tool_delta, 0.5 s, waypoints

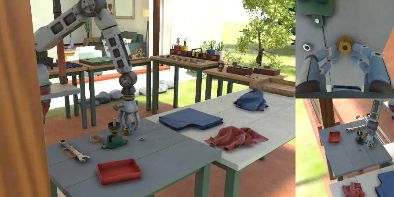R -92 560 1347, 0 100 0, -69 0 72, 39, tips 19 -27 146, 18 28 146, -18 25 146, -18 -24 146. Camera 590, 0 29 96, 100 0 0

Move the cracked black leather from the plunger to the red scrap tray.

R500500479501500500508t499495500i500505500m500509501r500491500
